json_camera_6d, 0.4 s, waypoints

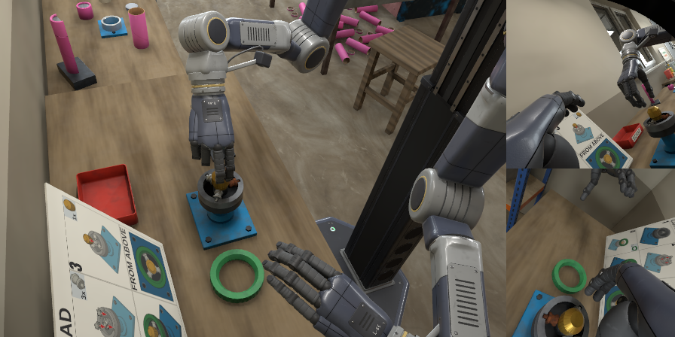R -62 -11 780, -6 66 75, 17 75 -64, 54, tips 15 12 124, 24 81 125, 7 81 125, -10 40 66, -22 39 60. L 73 171 597, -57 0 82, 53 76 37, 96, tips 15 26 114, 21 -121 115, 4 -121 116, -13 -121 112, -29 -118 92. Base. Camera 761, 6 -66 -75
{"right": {"position": [-0.062, -0.011, 0.780], "rotation": [0.983, -0.092, 0.159, 0.174, 0.747, -0.642], "gripper": 0.054, "thumb": [0.015, 0.012, 0.124], "index": [0.024, 0.081, 0.125], "middle": [0.007, 0.081, 0.125], "ring": [-0.010, 0.040, 0.066], "little": [-0.022, 0.039, 0.060]}, "left": {"position": [0.073, 0.171, 0.597], "rotation": [0.627, -0.647, 0.434, 0.533, 0.763, 0.367], "gripper": 0.096, "thumb": [0.015, 0.026, 0.114], "index": [0.021, -0.121, 0.115], "middle": [0.004, -0.121, 0.116], "ring": [-0.013, -0.121, 0.112], "little": [-0.029, -0.118, 0.092]}, "base": [0.000, 0.000, 0.000]}

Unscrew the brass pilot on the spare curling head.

{"right": {"position": [-0.062, -0.006, 0.785], "rotation": [0.994, -0.019, 0.106, 0.084, 0.751, -0.655], "gripper": 0.050, "thumb": [0.015, 0.019, 0.124], "index": [0.024, 0.078, 0.125], "middle": [0.006, 0.079, 0.125], "ring": [-0.010, 0.040, 0.066], "little": [-0.021, 0.039, 0.059]}, "left": {"position": [0.073, 0.170, 0.597], "rotation": [0.627, -0.646, 0.434, 0.532, 0.763, 0.367], "gripper": 0.096, "thumb": [0.015, 0.027, 0.114], "index": [0.022, -0.121, 0.115], "middle": [0.004, -0.121, 0.116], "ring": [-0.013, -0.121, 0.112], "little": [-0.029, -0.118, 0.092]}, "base": [0.000, 0.000, 0.000]}
